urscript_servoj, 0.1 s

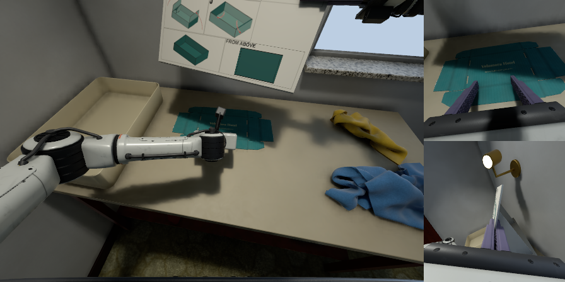R joints 107 55 -105 66 2 57 -53, 634 -208 433, 38 92 -8, 78 -37 -50, 3. L joints 66 12 -95 89 18 -71 86, 591 -21 19, 74 -8 -67, -11 -99 0, 90. Torso joints 355. Base. Head 0 50. Camera 146 0 519, 64 0 -77, 0 -100 0
servoj([1.8745, 0.9517, -1.8360, 1.1585, 0.0396, 0.9983, -0.9244]) # right
rq_move(250) # right
servoj([1.1472, 0.2111, -1.6526, 1.5468, 0.3065, -1.2401, 1.5023]) # left
rq_move(76) # left
set_torso([0.355])
set_base([0.000, 0.000, 0.0000])
set_head([0.0012, 0.8806])

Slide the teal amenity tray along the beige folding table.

servoj([1.8625, 0.9549, -1.8274, 1.1623, 0.0535, 0.9941, -0.9379]) # right
rq_move(255) # right
servoj([1.1305, 0.2656, -1.6568, 1.6798, 0.3203, -1.3160, 1.5231]) # left
